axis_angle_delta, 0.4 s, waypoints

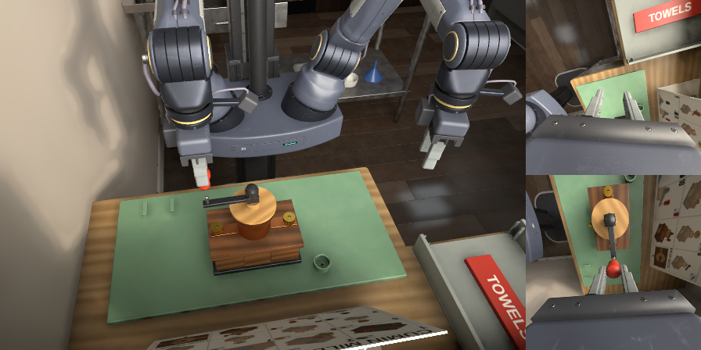R 511 -182 271, 0 0 -100, 100 0 0, 25. L 511 244 244, 0 0 -100, 94 -34 0, 36. Base. Camera 977 -151 758, -67 11 -74, 17 99 0

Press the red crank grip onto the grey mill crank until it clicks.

right position: 0.2 0.0 -3.4; gripper: 0.0
left position: 0.0 0.0 0.0; rotation: -0.58 0.14 -0.80 0.4
base: 0.0 0.0 0.0
